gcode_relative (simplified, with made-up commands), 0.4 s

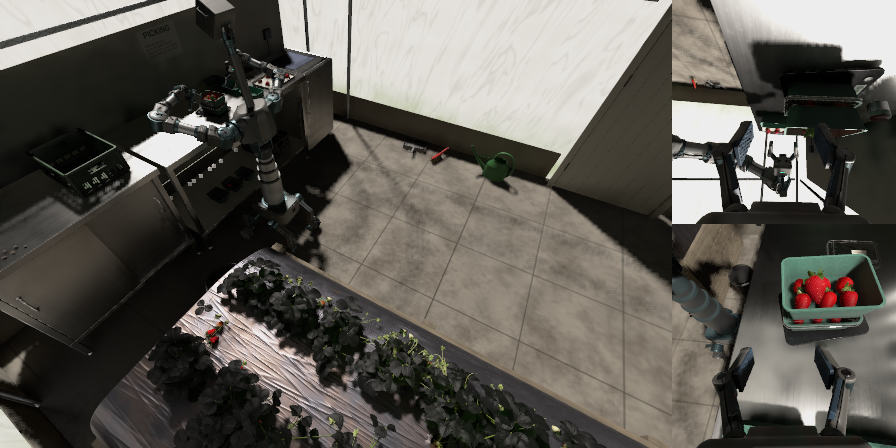R 498 -315 336, -7 70 -71, 100 10 0, 76. L 467 -34 337, 6 -71 -71, 100 9 0, 76. Base. Camera -1263 1242 1360, 32 -57 -76, -87 -49 -1

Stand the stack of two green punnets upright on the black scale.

T1 G91 G1 X-0.1 Y1.4 Z0.1
T2 G91 G1 X-0.2 Y1.6 Z0.5
